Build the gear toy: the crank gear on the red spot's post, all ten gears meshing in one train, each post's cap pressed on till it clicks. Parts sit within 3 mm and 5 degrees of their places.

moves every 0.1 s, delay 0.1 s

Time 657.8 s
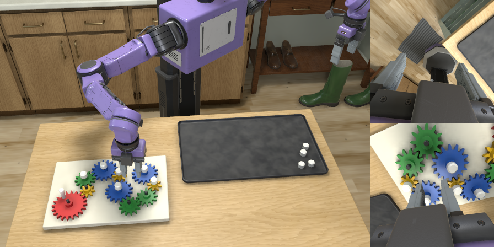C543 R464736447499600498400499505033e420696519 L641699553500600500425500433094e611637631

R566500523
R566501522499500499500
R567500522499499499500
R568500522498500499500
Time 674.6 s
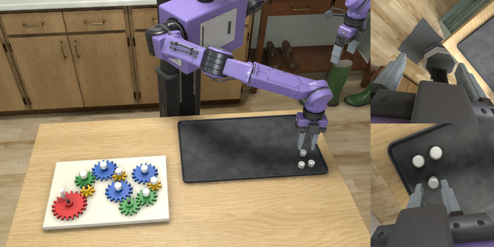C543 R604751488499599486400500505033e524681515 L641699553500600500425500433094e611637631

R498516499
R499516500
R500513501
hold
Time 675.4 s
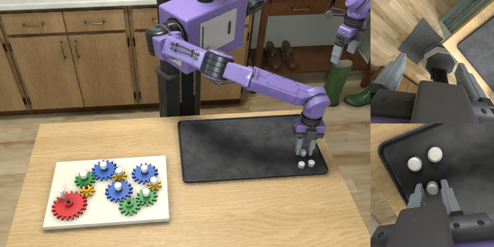C543 R604757488499599486400500505030e525683515 L641699553500600500425500433094e611637631

hold
hold
R500498500
R500492500
R500483500e495494498
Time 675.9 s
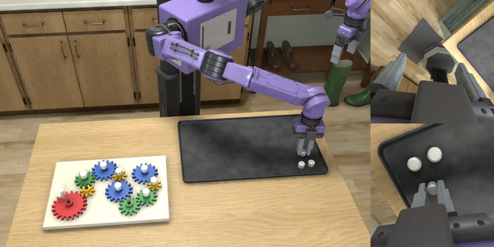C543 R604757488499599486400500505021e524683515 L641699553500600500425500433094e611637631

R496467499
R490453498
R475448494
R460453490e456465479
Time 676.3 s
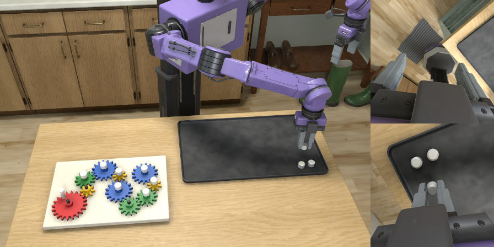C543 R601744488500599485400500504021e520675513 L641699553500600500425500433094e611637631

R444468486
R435482484
R429493483e432483476
R428498483e431490480
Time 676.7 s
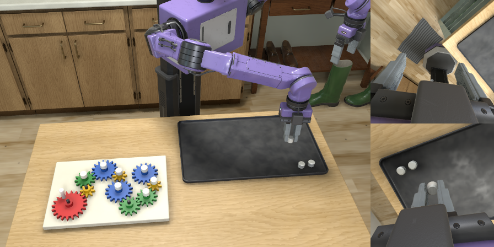C543 R582735482500599485400501504021e500666504 L641699553500600500425500433094e611637631

R428500483e430496484
R428500483e431499489
R428500483e431503494
R427501483e432507498
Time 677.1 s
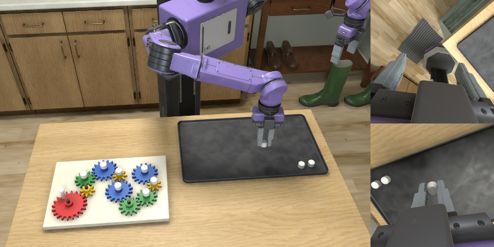C543 R559735476500599485400501505021e477665499 L641699553500600500425500433094e611637631

R428501483e432512502
R428501482
R428501482
R428501483
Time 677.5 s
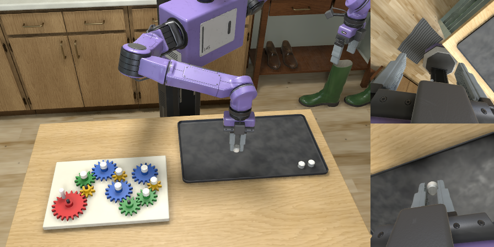C543 R535735470500599486400501505021e455669501 L641699553500600500425500433094e611637631

R427501483
R428501483
R428501483
R428502483
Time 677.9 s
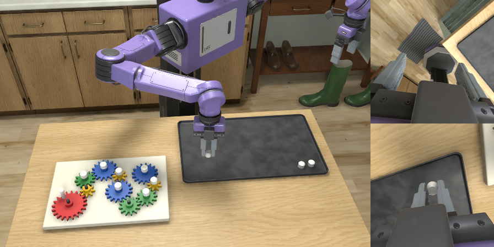C543 R512735464500599486400501504021e435679507 L641699553500600500425500433094e611637631

R428502483
R428502482
R428501482
R427501482e477539528
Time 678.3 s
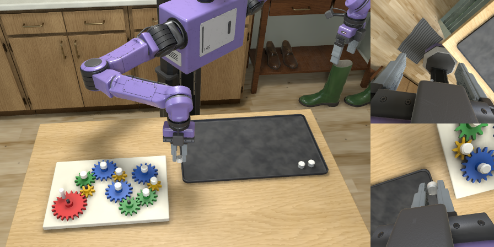C543 R489735458500599486400501504021e423695516 L641699553500600500425500433094e611637631

R427501483
R426501483
R427501483
R427501482
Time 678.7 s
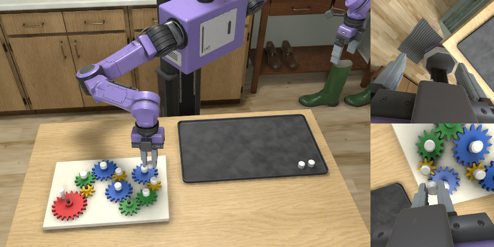C543 R466735452500599486400501504021e417705524 L641699553500600500425500433094e611637631

R427501482
R427501482e498515510
R427502483e500513506
R429504484e502510502
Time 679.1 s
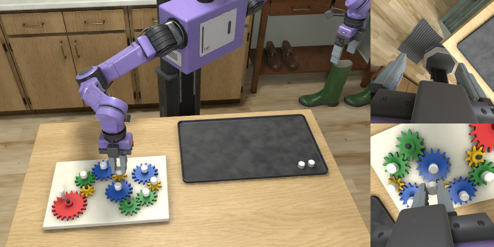C543 R442735446500599486400501504021e416711528 L641699553500600500425500433094e611637631

R435509485e502507500
R444514487e503506499
R461518491
R477519495
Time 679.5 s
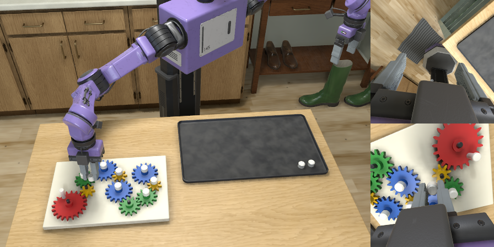C543 R422740441500599486400501504021e417713528 L640699553500600500425500433094e611637631

R491514498
hold
hold
hold
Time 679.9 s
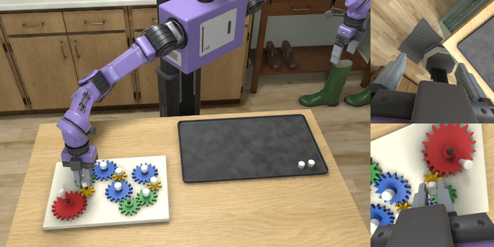C543 R421742441499599486400500505021e417714529 L641699553500600500425500433094e611637631

R499503500
R500505500
R500508500
R500509500
R500511500
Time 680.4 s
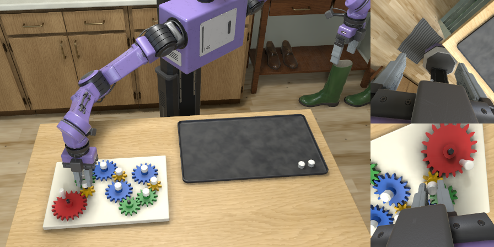C543 R421744441499599486400500505021e417715529 L641699553500600500425500433094e611637631

R500511500
R500511500
R500510500
R500510500
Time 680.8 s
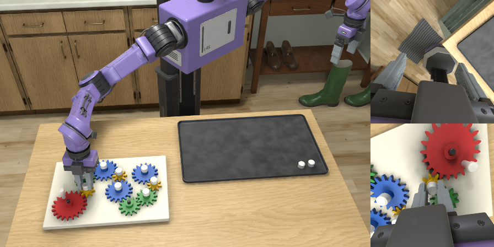C543 R421747441499599485400500504021e417715530 L641699553500600500425500433094e611637631

hold
hold
hold
R500503500
R500499501
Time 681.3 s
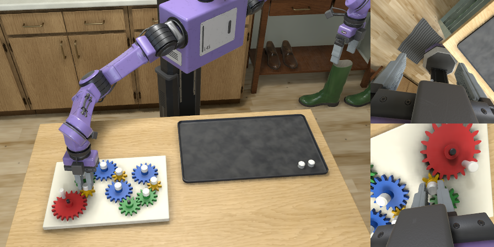C543 R421747441499599485400499504021e417715530 L641699553500600500425500433094e611637631

R500498501
hold
hold
hold
